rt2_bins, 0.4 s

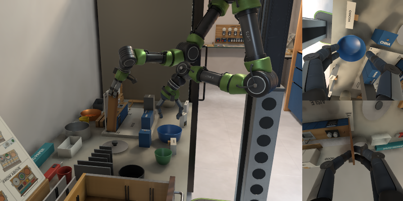R 625 83 236, 43 4 -90, -1 100 4, 0, tips 0 -8 145, 12 8 146, -12 8 146. L 332 121 150, 0 0 -100, 99 15 0, 65, tips 0 42 145, 12 -40 146, -12 -41 147. Base. Camera 220 1334 640, 16 -93 -32, -99 -16 0

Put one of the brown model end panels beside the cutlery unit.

0 127 128 127 128 128 128 255 128 128 128 128 128 128 128 128 128 128 128 128 128 128 128 124 128 128 128 128 128 128 128 128 128 128 128 128
